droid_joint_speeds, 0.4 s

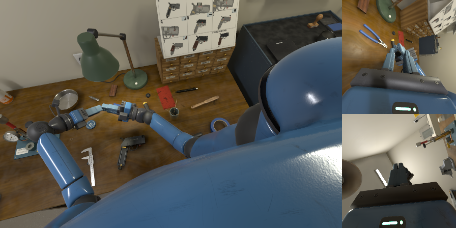R joints -16 9 63 131 -53 164, 567 69 213, 53 79 31, -19 46 -87, 2. L joints 9 9 99 57 -89 168, 556 98 233, 32 -80 -50, -38 -60 71, 26. Torso joints 727. Base. Head -29 63. Camera 86 -31 872, 40 -22 -89, -48 -88 0

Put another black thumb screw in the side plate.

[0.00, 0.00, 0.00, 0.00, 0.00, 0.00, 1.00, -0.01, 0.01, -0.02, 0.00, 0.01, 0.00, 0.88, 0.000, 0.000, 0.000, 0.000, 0.00, 0.00]
